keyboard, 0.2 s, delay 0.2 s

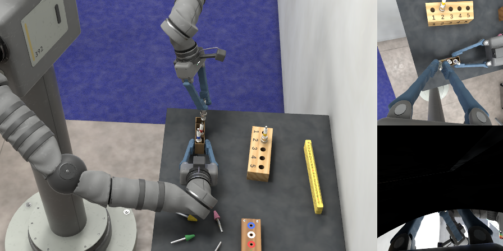R 38 1365 1127, 3 29 96, -100 0 3, 26. L 48 1270 1206, 27 94 -21, -42 -8 -90, 8. Camera 1393, 0 75 66, 100 0 0

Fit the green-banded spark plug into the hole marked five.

R> x4 L> d33 f1 s34 i1 x8
